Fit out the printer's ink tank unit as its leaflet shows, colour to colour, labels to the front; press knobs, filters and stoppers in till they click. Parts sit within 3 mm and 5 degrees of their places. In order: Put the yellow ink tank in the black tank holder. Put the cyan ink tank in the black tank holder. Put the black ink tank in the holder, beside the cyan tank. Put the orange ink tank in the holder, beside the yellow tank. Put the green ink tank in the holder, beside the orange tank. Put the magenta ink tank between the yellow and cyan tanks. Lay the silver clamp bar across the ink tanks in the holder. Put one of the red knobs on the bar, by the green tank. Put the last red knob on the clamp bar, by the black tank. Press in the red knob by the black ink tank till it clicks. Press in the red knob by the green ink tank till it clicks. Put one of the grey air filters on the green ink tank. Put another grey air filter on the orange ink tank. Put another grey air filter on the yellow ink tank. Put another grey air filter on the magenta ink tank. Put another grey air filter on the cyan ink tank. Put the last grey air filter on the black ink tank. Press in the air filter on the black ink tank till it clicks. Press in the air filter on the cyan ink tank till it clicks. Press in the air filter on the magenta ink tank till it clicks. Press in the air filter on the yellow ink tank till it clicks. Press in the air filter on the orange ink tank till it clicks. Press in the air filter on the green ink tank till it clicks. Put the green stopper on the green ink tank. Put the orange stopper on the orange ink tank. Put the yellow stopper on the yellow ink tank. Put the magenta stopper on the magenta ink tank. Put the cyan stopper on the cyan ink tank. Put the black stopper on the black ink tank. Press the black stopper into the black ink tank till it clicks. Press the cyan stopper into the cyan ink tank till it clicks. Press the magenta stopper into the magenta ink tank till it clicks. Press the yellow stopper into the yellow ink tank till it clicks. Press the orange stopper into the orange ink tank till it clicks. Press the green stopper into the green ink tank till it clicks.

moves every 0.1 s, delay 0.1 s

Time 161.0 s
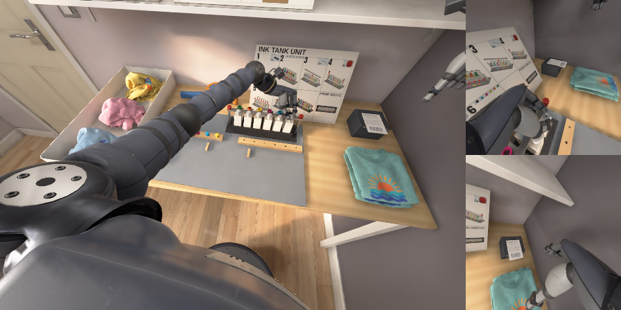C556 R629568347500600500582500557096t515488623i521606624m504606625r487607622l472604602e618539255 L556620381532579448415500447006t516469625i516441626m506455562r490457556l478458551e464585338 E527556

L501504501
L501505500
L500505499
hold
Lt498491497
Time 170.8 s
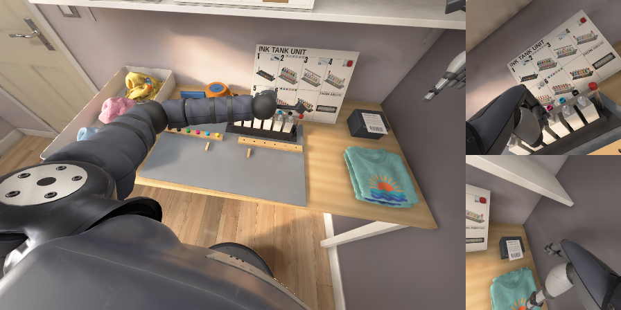C556 R629568347500600500582500557096t515488623i521606624m504606625r487607622l472604602e618539255 L534618383515595527482530406000t521456580i518454624m506457575r490460566l478462560e441583340 E527556

L499514499i499498501
L499516500i499498501
L500516501
hold
Li499498501
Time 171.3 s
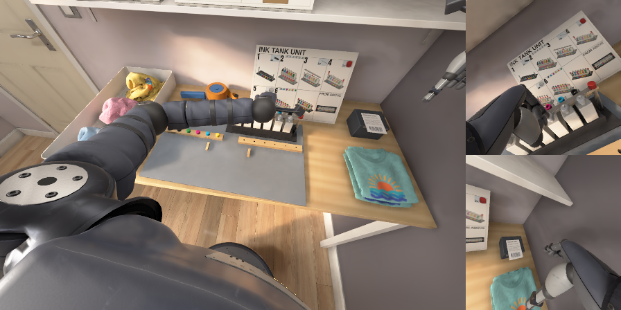C555 R629567348500600501582499557096t515488623i521606624m504606625r487607622l472604602e618539256 L535620384517594529482532407000t521456580i517453624m506457575r490460566l478462560e441584341 E527556

L499516501
L499515501
L499509502i499497501
L496502502
L485495505
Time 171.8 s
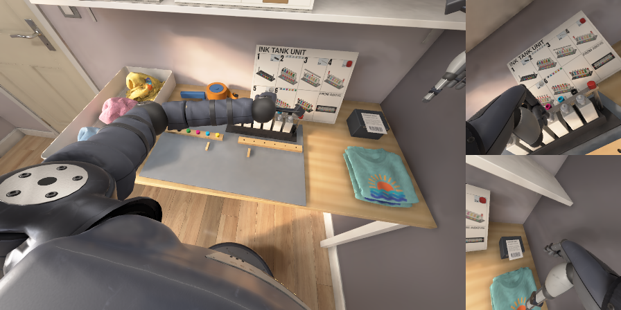C555 R629567348500600501582499557096t515488623i521606624m504606625r487607622l472604602e618539256 L535619384516594528482531407000t521456580i517453624m506457575r490460566l478462560e441584340 E527556

L473490507
L474492505i500501500e476491499
L481499502e483493499
L491505501
L498508500
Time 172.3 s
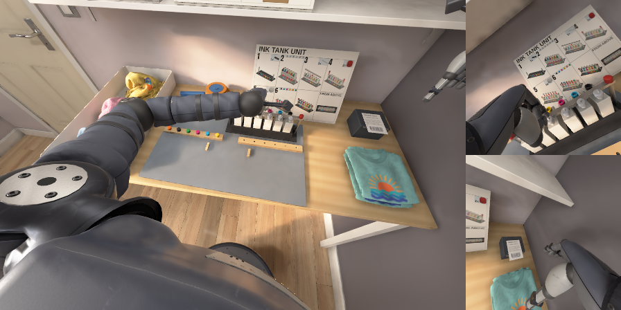C555 R629567348500600500582499557096t515488623i521606624m504606625r487607622l472604602e618539255 L525617386516595527482530406000t521456580i517452625m506457575r490460566l478462560e432580340 E527556

L500510500
L500511500
L500514499
L500516500
L500516501
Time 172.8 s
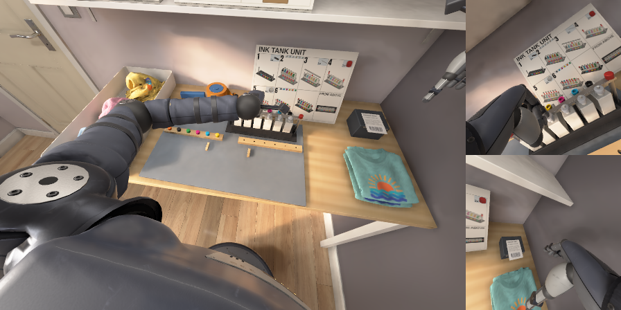C555 R629567348500600501582499557096t515488623i521606624m504606625r487607622l472604602e618539256 L524620386516594529482531407000t521456580i517452625m506457575r490460566l478462560e431582340 E527556

Li500501500
hold
hold
L499509501
L496502501i500499500
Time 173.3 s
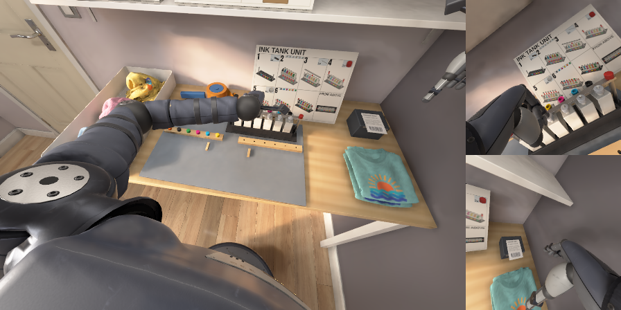C555 R629568348500600501582499557096t515488623i521606624m504606625r487607622l472604602e618539256 L524620386517594529482532407000t521456580i517452624m506457575r490460566l478462560e431582339 E527556

L485495504
L475490505
L475492504
L482499502i500498501
L491505501
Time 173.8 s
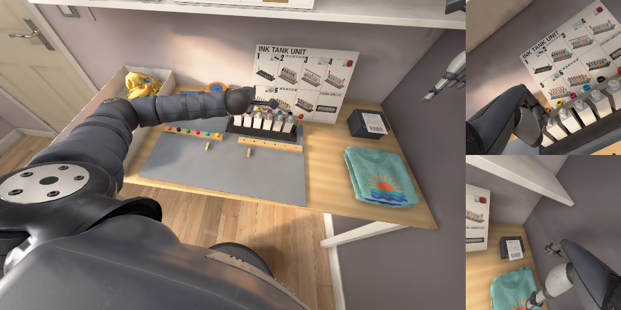C555 R629568348500600500582500557096t515488623i521606624m504606625r487607622l472604602e618539255 L515617387516595527482530406000t521456580i518454624m506457575r490460566l478462560e424579338 E527556

L498507500
L501510500e500500500
L500511500
L499514499
L500516500i499499500
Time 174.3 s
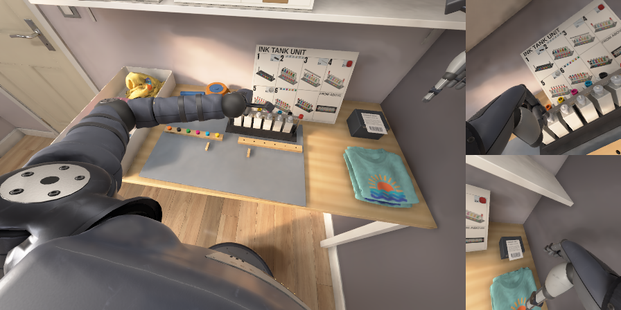C555 R629568348500600500582499557096t515488623i521606624m504606625r487607622l472604602e618539255 L514619388516594528482531407000t521456580i518452625m506457575r490460566l478462560e421579337 E527556

L500516501
hold
Li499498501
hold
L500514501
L499509501
L496502502
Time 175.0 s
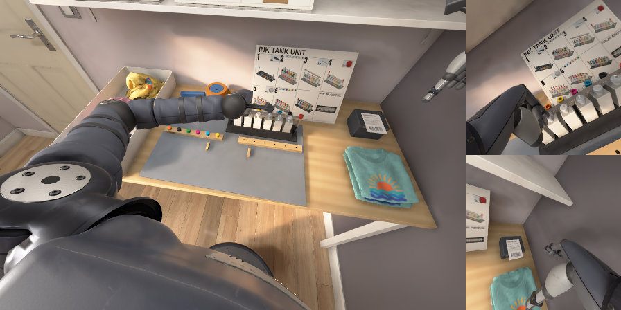C555 R629568348500600501582499557096t515488623i521606624m504606625r487607622l472604602e618539256 L514620388517594529482532407000t521456580i517452625m506457575r490460566l478462560e421580338 E527556

L485495504
L474490506i500499500
L474492505i500499500
L481499503i500499500
L491505501
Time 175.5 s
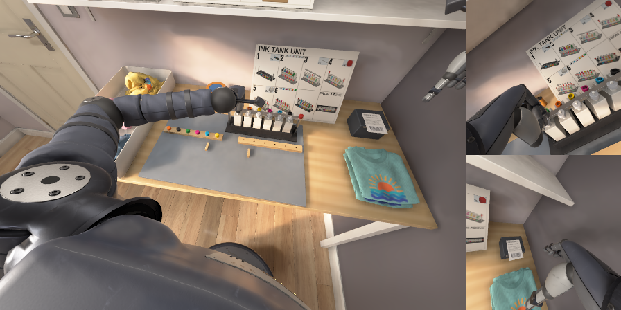C556 R629568347500600500582500557096t515488623i521606624m504606625r487607622l472604602e618539255 L505617389515595527482530406000t521456580i517453624m506457575r490460566l478462560e414576335 E527556

L498507501i500498501
L500510501
L500512500
L499514499
L500516499
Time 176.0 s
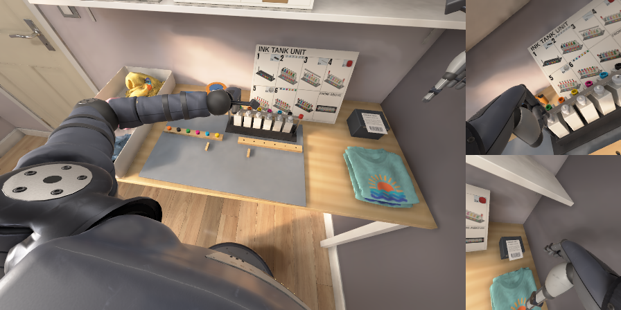C555 R629568348500600500582500557096t515488623i521606624m504606625r487607622l472604602e618539255 L503619390516595528482531407000t521456580i518453624m506457575r490460566l478462560e412577334 E527556

L500516501i499499500e501502500
Le500501500
hold
Li499499501
L499513500
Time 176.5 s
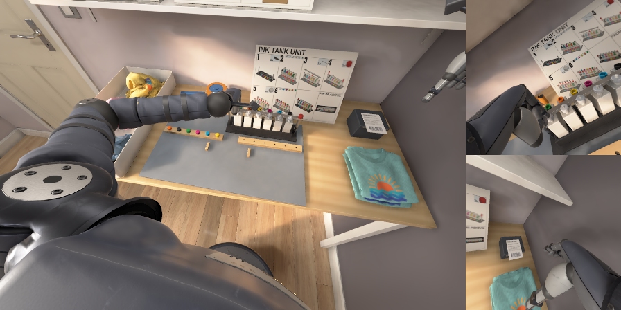C555 R629568348500600501582499557096t515488623i521606624m504606625r487607622l472604602e618539256 L503620391517594529482532407000t521456580i517454624m506457575r490460566l478462560e412577335 E527556

L499503500i499497501
L499493501i500499500
L500489503495500503500i499499500
L501490502492500504500i500501500
L501493501487499507500i500502500
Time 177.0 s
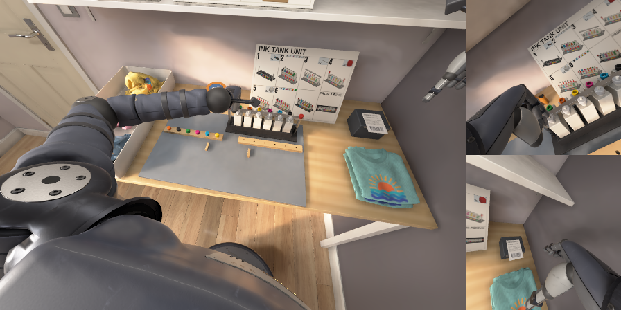C556 R629568347500600500582500557096t515488623i521606624m504606625r487607622l472604602e618539254 L503617390514596525482528406000t521456580i517451625m506457575r490460566l478462560e412575334 E527556

L502493502483499509500
L502494502484499508500i500501500
L502496501489500506500
L501498500494500503500
hold
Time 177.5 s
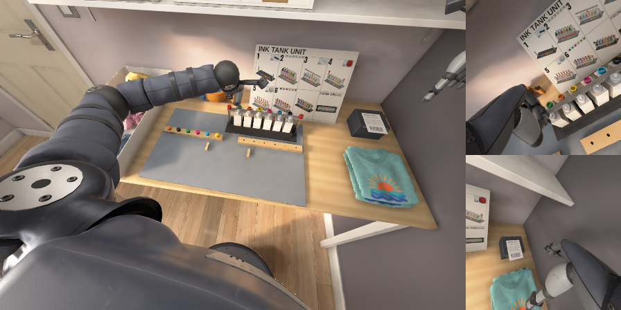C556 R629568347500600500582500557096t515488623i521606624m504606625r487607622l472604602e618539254 L503615390501600502481502402000t521456580i517453624m506457575r490460566l478462560e420571339 E527556

hold
hold
hold
Lt499500508i499491503m500500504
Lt498509529i500472504m499496521
